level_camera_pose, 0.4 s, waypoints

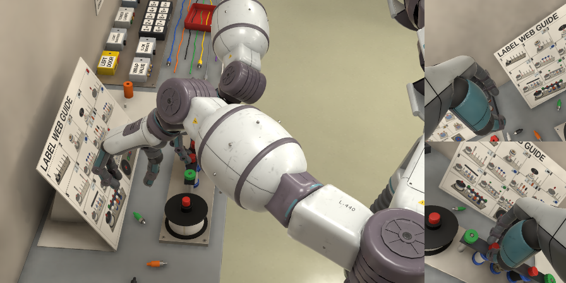R -27 1112 1185, 0 100 0, -100 0 9, 8, tips 22 41 153, 33 68 154, 9 69 154. L -142 924 917, 0 100 0, 100 0 -9, 44, tips 21 -26 153, 30 -90 155, 6 -90 154. Base. Camera 2088, 1 67 74, 100 -2 0
R493778546500600500400500509008t500500500i500500500m500500500 L465731479500600500600500491044t500500500i500500500m500500500 B500500500

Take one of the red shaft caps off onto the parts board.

R493775547500600500400500509000t500515495i499494498m499492496 L464731479500600500600500491044i500501500m500501500
